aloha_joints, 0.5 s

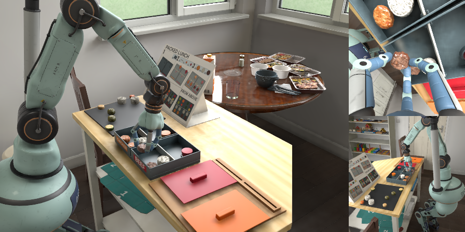R joints -9 11 124 -3 45 49, 310 48 75, -18 -4 -98, 78 -61 -12, 30, tips 0 -43 147, 11 7 148, -11 7 147. Torso joints 205. Base. Camera 196 -1033 752, 18 88 -45, 98 -20 0
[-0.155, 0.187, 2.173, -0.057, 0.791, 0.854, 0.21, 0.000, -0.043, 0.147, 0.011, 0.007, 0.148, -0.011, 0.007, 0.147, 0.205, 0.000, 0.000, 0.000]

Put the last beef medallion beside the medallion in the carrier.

[-0.146, 0.264, 2.189, -0.045, 0.693, 0.844, 0.11, 0.000, -0.034, 0.145, 0.004, 0.002, 0.144, -0.003, 0.002, 0.143, 0.205, 0.000, 0.000, 0.000]
